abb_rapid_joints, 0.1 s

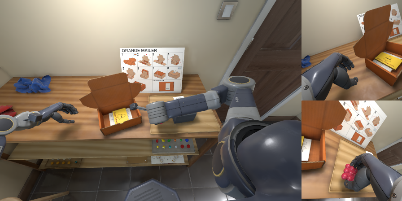R joints 44 78 -105 122 38 -101 117, 410 -188 882, 0 0 -100, 79 -61 0, 50, tips 16 15 124, 21 78 125, 4 80 125, -12 81 122, -27 75 109. L joints 64 55 -72 88 81 -59 -5, 550 215 917, 1 -44 -90, -93 33 -17, 33, tips 15 -23 124, 21 -70 125, 4 -70 126, -12 -71 122, -27 -73 109. Torso joints 554. Base. Head -21 49. Camera 106 -28 1413, 61 -24 -75, -36 -93 0
T_ROB_R: MoveAbsJ [44.3,77.6,-105.4,121.9,38.4,-101.3,116.7], vmax, fine, tool0;
T_ROB_R: g_MoveTo 49.5;
T_ROB_R: Set_thumb [15.8,14.6,124.5];
T_ROB_R: Set_index [21.0,78.4,125.3];
T_ROB_R: Set_middle [3.8,79.8,125.4];
T_ROB_R: Set_ring [-12.2,80.8,121.6];
T_ROB_R: Set_little [-27.0,75.5,109.4];
T_ROB_L: MoveAbsJ [64.4,55.2,-72.0,87.8,81.4,-58.7,-4.6], vmax, fine, tool0;
T_ROB_L: g_MoveTo 32.5;
T_ROB_L: Set_thumb [15.0,-22.8,124.3];
T_ROB_L: Set_index [20.8,-70.3,125.3];
T_ROB_L: Set_middle [3.9,-70.5,125.8];
T_ROB_L: Set_ring [-12.3,-71.0,121.8];
T_ROB_L: Set_little [-27.5,-73.0,109.0];
Set_torso [554.2];
Set_base [0.0,0.0,0.0];
Set_head [-21.2,48.8];

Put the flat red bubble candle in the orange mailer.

T_ROB_R: MoveAbsJ [46.7,83.9,-99.7,124.0,44.7,-98.5,109.5], vmax, fine, tool0;
T_ROB_R: g_MoveTo 35.0;
T_ROB_R: Set_thumb [15.1,30.2,122.3];
T_ROB_R: Set_index [20.9,69.7,124.3];
T_ROB_R: Set_middle [3.9,74.3,124.4];
T_ROB_R: Set_ring [-12.7,78.6,121.5];
T_ROB_R: Set_little [-27.0,75.3,109.5];
T_ROB_L: MoveAbsJ [64.4,55.0,-72.1,87.8,81.2,-58.6,-4.7], vmax, fine, tool0;
T_ROB_L: g_MoveTo 32.1;
T_ROB_L: Set_thumb [15.2,-22.8,124.3];
T_ROB_L: Set_index [20.8,-70.2,125.3];
T_ROB_L: Set_middle [3.9,-70.6,125.8];
T_ROB_L: Set_ring [-12.3,-71.1,121.8];
T_ROB_L: Set_little [-26.8,-72.4,109.0];
Set_torso [556.1];
Set_base [0.0,0.1,0.0];
